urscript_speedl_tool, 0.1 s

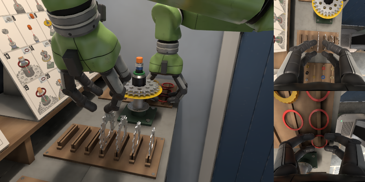R 85 297 598, 0 100 0, 97 0 -24, 22, tips 18 -19 129, 18 19 129, -18 20 129, -18 -20 129. L -58 174 356, 12 90 41, 98 -3 -22, 13, tips 18 14 147, 18 -14 147, -18 -14 147, -18 15 147. Base. Camera 300, 1 41 91, 100 -2 0

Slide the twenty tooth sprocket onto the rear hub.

speedl(in_tool([0.000, 0.000, 0.000, 0.00, 0.00, 0.00]), a=5) # right
rq_move(212) # right
set_thumb([0.000, 0.000, 0.000]) # right
set_index([0.000, 0.000, 0.000]) # right
set_middle([0.000, 0.000, 0.000]) # right
set_ring([0.000, 0.000, 0.000]) # right
speedl(in_tool([-0.034, -0.014, 0.072, -0.02, -0.03, 0.06]), a=5) # left
rq_move(229) # left
set_thumb([0.000, 0.000, 0.000]) # left
set_index([0.000, 0.000, 0.000]) # left
set_middle([0.000, 0.000, 0.000]) # left
set_ring([0.000, 0.000, 0.000]) # left
set_base([0.000, 0.000, 0.00])
